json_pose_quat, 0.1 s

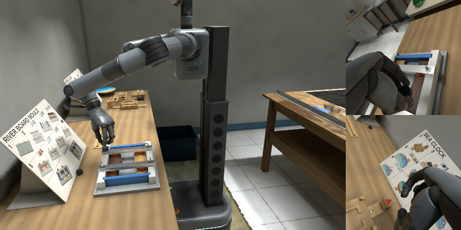R 459 -421 214, 0 1 -100, 83 55 1, 11, tips 17 27 108, 26 65 109, 6 44 75, -13 40 66. L 478 418 135, 0 0 -100, 71 -70 0, 20, tips 16 -27 124, 25 -62 125, 6 -64 124, -14 -42 56. Base. Camera 318 1348 590, -13 -92 -36, -99 14 -2
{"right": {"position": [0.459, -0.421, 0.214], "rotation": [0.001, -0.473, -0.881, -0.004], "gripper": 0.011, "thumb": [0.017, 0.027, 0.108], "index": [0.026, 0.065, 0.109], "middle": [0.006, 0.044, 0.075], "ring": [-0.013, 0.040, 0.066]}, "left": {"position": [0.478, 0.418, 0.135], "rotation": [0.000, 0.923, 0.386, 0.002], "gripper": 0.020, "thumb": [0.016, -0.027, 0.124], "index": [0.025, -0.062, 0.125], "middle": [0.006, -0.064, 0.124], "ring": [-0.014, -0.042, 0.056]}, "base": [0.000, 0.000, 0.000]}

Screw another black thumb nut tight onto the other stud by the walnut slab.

{"right": {"thumb": [0.017, 0.026, 0.108], "index": [0.026, 0.066, 0.109], "middle": [0.006, 0.043, 0.075]}, "left": {"position": [0.483, 0.472, 0.132], "rotation": [0.000, 0.886, 0.465, 0.002], "gripper": 0.005, "thumb": [0.018, -0.037, 0.121], "index": [0.025, -0.056, 0.123], "middle": [0.006, -0.060, 0.123], "ring": [-0.013, -0.042, 0.056]}}
